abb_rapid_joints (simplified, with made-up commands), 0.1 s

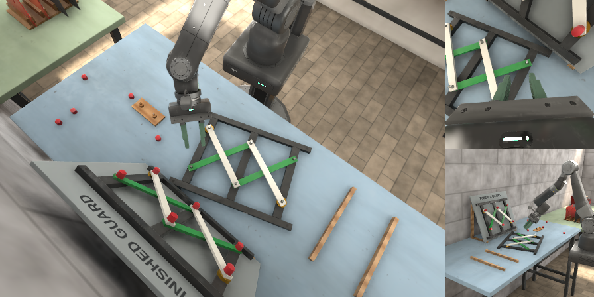R joints 7 35 97 59 34 85, 561 11 922, 47 42 -77, 66 -75 -1, 36. Torso joints 456. Camera 794 208 1564, -37 -17 -91, -52 85 5
MoveAbsJ [7.0,35.2,97.2,59.0,33.8,85.1], v10, fine, tool0;
g_MoveTo 35.8;
Set_torso [456.1];

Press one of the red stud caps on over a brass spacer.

MoveAbsJ [12.3,36.3,96.0,57.0,32.2,88.4], v400, fine, tool0;
